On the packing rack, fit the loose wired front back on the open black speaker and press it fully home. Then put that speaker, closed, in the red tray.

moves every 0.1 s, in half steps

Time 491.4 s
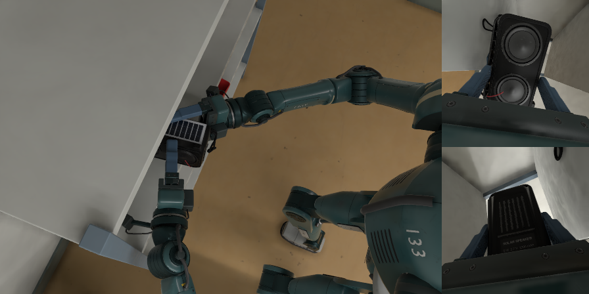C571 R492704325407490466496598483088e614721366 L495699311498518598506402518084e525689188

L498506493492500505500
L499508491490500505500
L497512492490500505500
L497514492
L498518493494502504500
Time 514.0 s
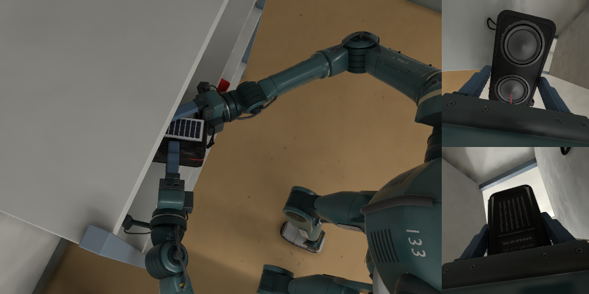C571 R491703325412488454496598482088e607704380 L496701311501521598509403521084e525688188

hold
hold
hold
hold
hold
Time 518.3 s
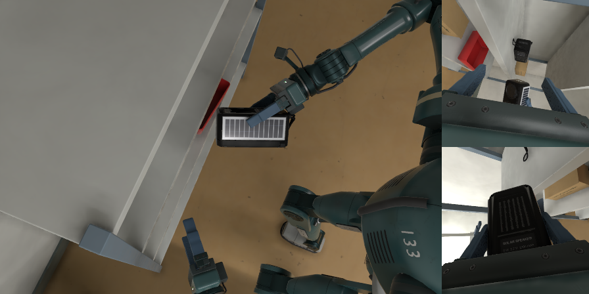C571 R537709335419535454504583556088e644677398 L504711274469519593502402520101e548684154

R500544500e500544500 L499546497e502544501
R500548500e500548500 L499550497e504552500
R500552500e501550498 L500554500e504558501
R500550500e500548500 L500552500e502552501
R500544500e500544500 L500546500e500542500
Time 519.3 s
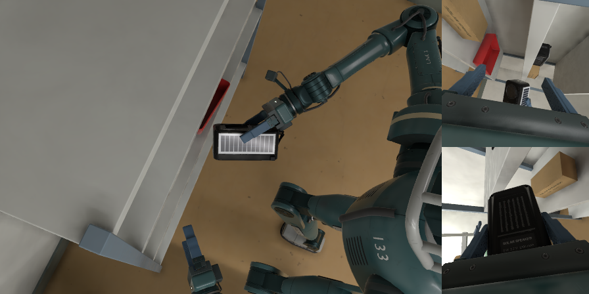C571 R537735335419535454504583556088e644702398 L504738274468519593502402520101e549710155

R500544500e500546500 L500546500e500546500
R500544500e500546500 L500544500e500546500
R500544500e500546500 L500544500e500546500
R500544500e500544500 L500546500e500546500
R500544500e500544500 L500546500e500546500
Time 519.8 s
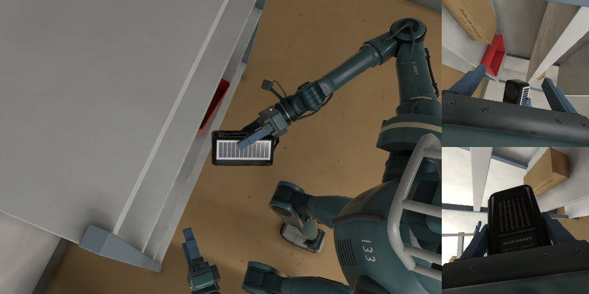C571 R537748335419535454504583556088e644715398 L504750274469519593502402520101e549723155

R500544500e502546501 L500546500e500544500
R500542500e503544499 L501544498e500542500
R502542501e502542501 L501542498e500540500
R502540501e502542501 L500542500e498540499
R500542500e500544500 L500542500e498542499
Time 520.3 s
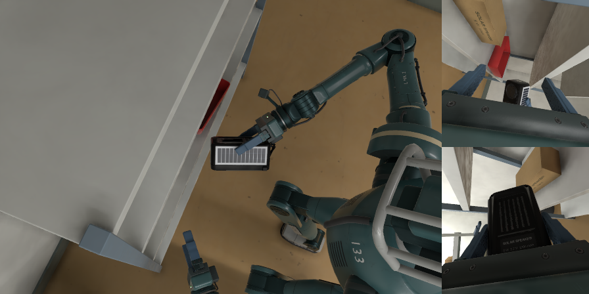C571 R537759335419535454504583556088e645727398 L504761273469519593502402520101e549735155

R500544500e500546500 L500546500e502546501
R501542498e500544500 L500542500e500542500
R500540500e500542500 L500542500e500542500
R500538500e500542500 L500540500e500542500
R500540500e500542500 L500542500e502544501
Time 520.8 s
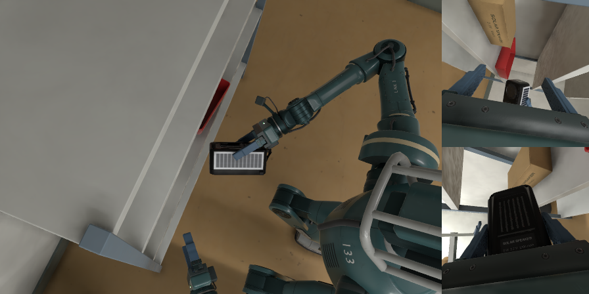C571 R537771335419535454504583556088e645739398 L504774274469519593501402520101e549747155

R501540498e500540500 L500540500e500540500
R500534500e500536500 L500536500e498534499
R500524500e502532501 L500526500e496524499
R500516500e502522501 L501518498e498518499
R500508500e500512500 Le499510497
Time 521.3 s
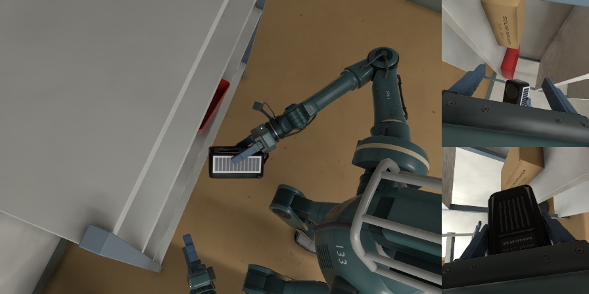C571 R537780335419535454504583556088e645748398 L504782274469519593502402520101e548755154

L500504500
hold
hold
hold
hold
R501500503 L500500500
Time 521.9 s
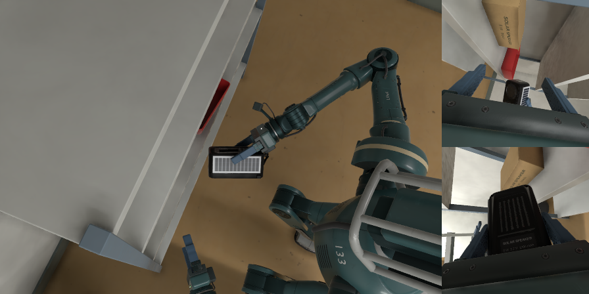C571 R537780335418535454504583556088e644748398 L504783273469519593502402520101e548755154

R499498513506500500500
R498496527515502499500
R496496543524504499500
R495494558530506499500
R494494564535508499500
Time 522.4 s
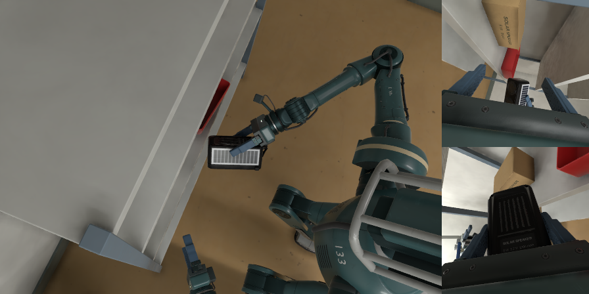C571 R536780342418542461506574567088e647745398 L504782273469519593502402520101e548755154

R494492564535508499500
R494492566534508500500
R494492566533508498500
R494492564533508498500
R494492564533506498500
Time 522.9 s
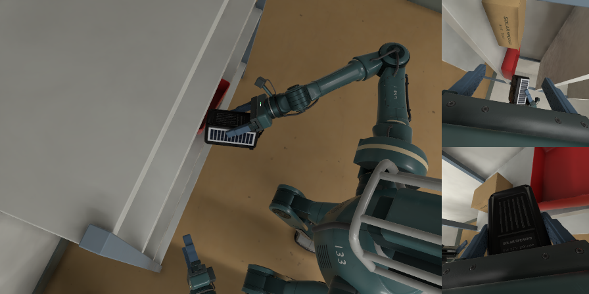C571 R534778362417554485514545588088e649742398 L504783273469519593502402520101e548755154

R488496564535506499500
R478502562535506499500
R467508562534504496500
R460510564534504496500
R455510560529508496500e454514503
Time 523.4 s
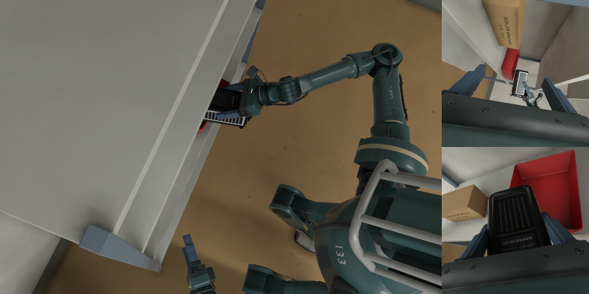C571 R527779379419558507519514597088e643744399 L504783273469519593502402520101e548755154

R452506552522512498500e445510502
R444502545511518498500e436520499
R435500539504522500500e427524495
R435500535502524501500
R436498533500524500500
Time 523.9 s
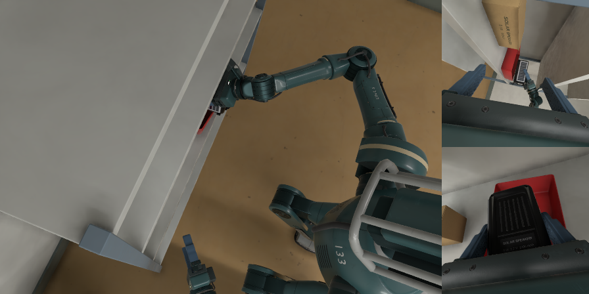C571 R513781391423558525533503594088e625749398 L504783273469519593502402520101e548755154

R438500532500522500500
R444506528500520500500
R457520522501512503500
R470534516501506503500
R486542509
